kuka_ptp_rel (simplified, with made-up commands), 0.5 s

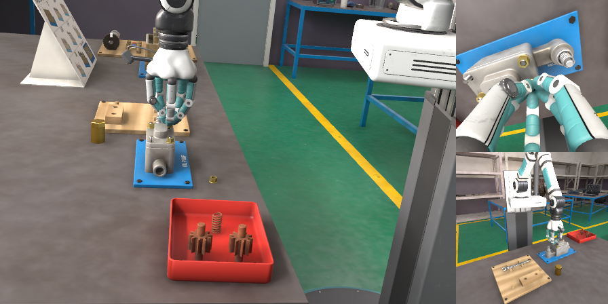R joints -12 40 109 0 32 162, 549 109 97, 0 0 -100, -86 -51 0, 4, tips 0 -8 147, 12 -3 147, 8 9 148, -5 9 147, -12 -3 148. Torso joints 715. Camera 346 1198 441, 6 -94 -35, -99 -10 9

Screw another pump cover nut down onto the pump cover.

PTP_REL {A1 0.02, A2 -0.17, A3 -0.01, A4 0.00, A5 0.20, A6 2.91}
GRIP(0.0)
SET_thumb({thumb_x 0.0, thumb_y 6.2, thumb_z -4.1})
SET_index({index_x -10.3, index_y 3.8, index_z -5.6})
SET_middle({middle_x -6.6, middle_y -8.2, middle_z -5.3})
SET_ring({ring_x 5.7, ring_y -7.4, ring_z -6.1})
SET_little({little_x 10.0, little_y 3.4, little_z -5.4})
